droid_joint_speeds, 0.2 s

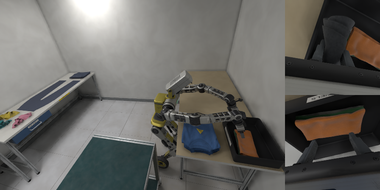R joints 111 24 -110 50 -70 70 15, 663 -201 978, 37 14 -92, -17 98 8, 82. L joints 108 -4 -109 39 -84 73 60, 659 22 967, 45 5 -89, 28 -96 9, 35. Torso joints 298. Base. Camera 327 -1159 1913, -40 75 -54, 91 39 -13

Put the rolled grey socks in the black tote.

[0.00, 0.00, 0.00, 0.00, 0.00, 0.00, 0.00, 0.25, -0.16, -0.12, -0.03, -0.16, -0.06, -0.14, -0.16, 0.69, 0.000, 0.000, 0.000, 0.00]
